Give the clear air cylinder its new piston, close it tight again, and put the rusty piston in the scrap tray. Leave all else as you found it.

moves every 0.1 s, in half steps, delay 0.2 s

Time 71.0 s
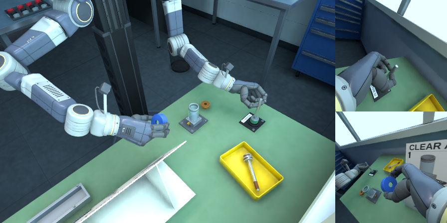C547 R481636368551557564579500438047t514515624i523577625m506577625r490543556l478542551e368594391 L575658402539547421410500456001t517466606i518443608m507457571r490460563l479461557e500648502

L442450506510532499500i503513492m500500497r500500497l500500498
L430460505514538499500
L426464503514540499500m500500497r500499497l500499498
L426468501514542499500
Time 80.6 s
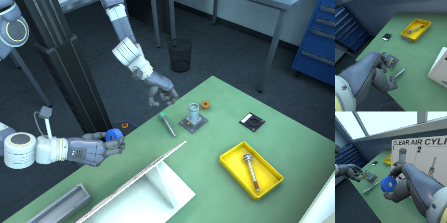C547 R446636354538558572589500453047t515515624i524576625m507577625r490543556l478542551e332594356 L484650398494598483403490477014t517473606i517433607m506456574r490460565l478461559e451636466

L518568500532480501500
L512586501524486500500
L506584503512492501500
L500568504
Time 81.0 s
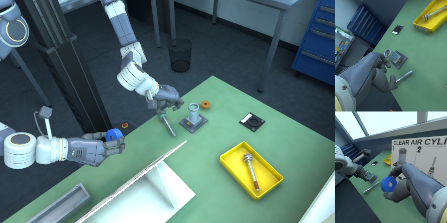C547 R446636354538558572589500453047t515515624i524576625m507577625r490543556l478542551e332594356 L489662399494599509409498459014t517473606i517433607m506456574r490460566l478461559e452629457

L498538502
hold
hold
hold
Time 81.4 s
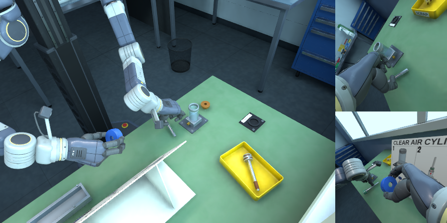C547 R446636354538558572589500453047t515515624i524576625m507577625r490543556l478542551e332594356 L489674399494599513410500457014t517473606i517433607m506456574r490460566l478461559e450630457

L500500504
hold
hold
hold
L498514502
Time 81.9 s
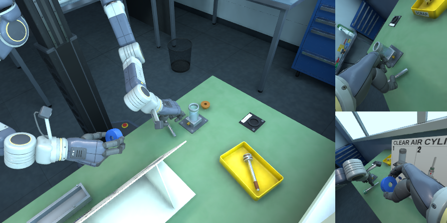C547 R446636354538558572589500454047t515515624i524576625m507577625r490543556l478542551e332594356 L489674399494599512410500457014t517473606i517433607m506456574r490460566l478461559e451630458

L496532500500500498500
Rt505534491i497483496 L496538502
L498536502
L498526502
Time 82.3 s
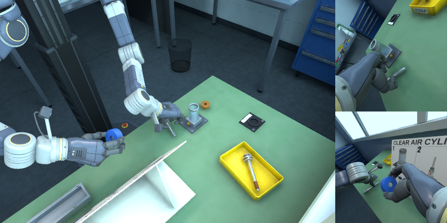C547 R446636354538558572589500453047t515515624i524576625m507577625r490543556l478542551e332594356 L489680398494599513410500457014t517473606i517433607m506456574r490460566l478461559e450630458

L500516504
L500512504
L500510502
Rt501534491m500484495 L498504502
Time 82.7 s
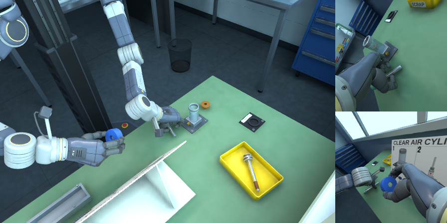C547 R446636354538558572589500453047t517515624i523576625m506576625r490543556l478542551e332594356 L489685399494599513410500457014t517473606i517433607m506456574r490460566l478461559e449631458

hold
hold
hold
Lt500495500i500505500
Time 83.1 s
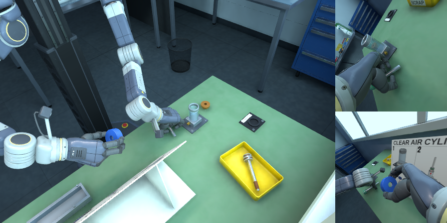C547 R446636354538558572589500454047t516515624i523576625m507576625r490543556l478542551e332594356 L488685398494599513410500457014t517473606i517433607m506456574r490460566l478461559e449631458

hold
Li501505500
Li501505500
Lt500499500i501505500
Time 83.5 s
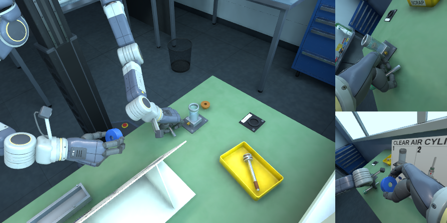C547 R446636354538558572589500454047t516515624i523576625m507577625r490543556l478542551e332594356 L488685399494599513410500457008t517469606i518437608m506456574r490460566l478461559e449631458

Lt500498500i500505500
Lt500497500i500505500
Lt500496500i500505500
Lt500498499i500502499
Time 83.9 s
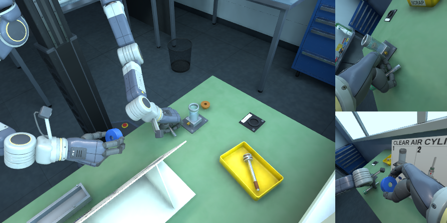C547 R446636354538558572589500453047t516515624i523576625m507577625r490543556l478542551e332594356 L488685398494599513410500457002t517467607i518443608m506456574r490460566l478461559e449631458

Rt501534491 Lt501492495i502508494m500500498r500500498l501500498
Lt502486491i503513490m500500497r500500497
Lt502485491i503514490m500500497l501499497
Lt502484492i503516491m500500497r500500497
Lm500500497r500500497l501500498
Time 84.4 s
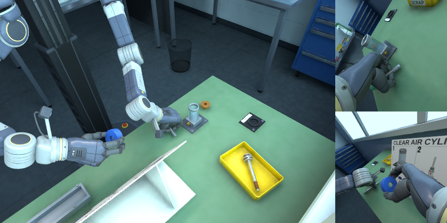C547 R446636354538558572589500454047t514515624i523576625m507577625r490543556l478542551e332594356 L488685399494599513410500457000t518465605i519444607m506456572r490460563l479461557e449631458

Lm500500497r500500497l500500498
Lm500500497r500500497l500500498
hold
Li503515489m500500497r500499497l500499498
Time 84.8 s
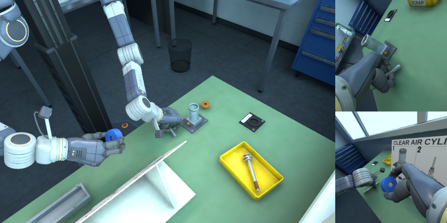C547 R446636354538558572589500454047t514515624i523576625m507577625r490543556l478542551e332594356 L489685398494599512410500457000t518465606i519445608m506456568r490460560l479460554e449631458

hold
Lm500500497l500499498
Lm500499498r499499499
hold
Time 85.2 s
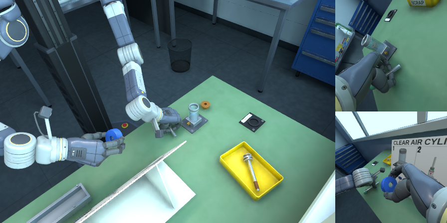C547 R446636354538558572589500454047t514515624i523576625m507577625r490543556l478542551e332594356 L488685399494599512410500457000t518465606i519445608m506456564r490459557l478459552e449631458

hold
L500496502496498498500r500498499l500499499
L500490504489500495500
L499482506481500492500
L497476508475500488500
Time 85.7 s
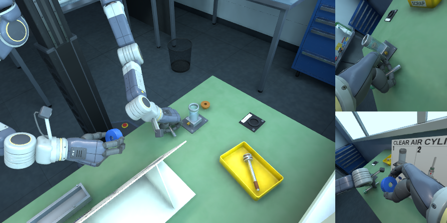C547 R446636354538557572589500453047t514515624i523576625m507577625r490543556l478542551e332594356 L489685398496600509410500457000t518465606i519445608m506455563r490457556l478458551e449632459

L497472508470500485500
L497470508468500483500
L497470508468500485500
L497472508468500485500
